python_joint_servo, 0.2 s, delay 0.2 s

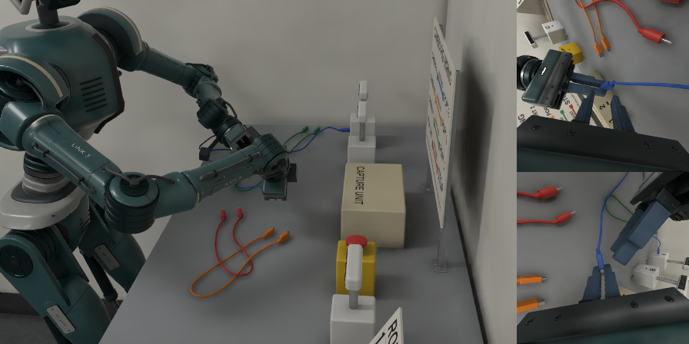R joints 63 27 -73 83 97 -57 41, 505 18 928, 0 70 -71, -3 71 70, 8. L joints 45 44 -72 124 11 -49 108, 473 46 948, 71 -50 -49, 1 71 -71, 30. Torso joints 428. Base. Camera 704 -1265 1587, -17 89 -43, 98 17 -5
right.servo_j([1.100, 0.475, -1.271, 1.451, 1.691, -0.996, 0.724])
right.gripper.move(0.008)
left.servo_j([0.779, 0.773, -1.251, 2.157, 0.191, -0.860, 1.880])
left.gripper.move(0.030)
torso.move(0.428)
base.move(0.000, 0.000, 0.000)

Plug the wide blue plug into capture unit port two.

right.servo_j([1.100, 0.475, -1.272, 1.452, 1.690, -0.996, 0.726])
right.gripper.move(0.000)
left.servo_j([0.748, 0.686, -1.264, 2.073, 0.128, -0.857, 1.877])
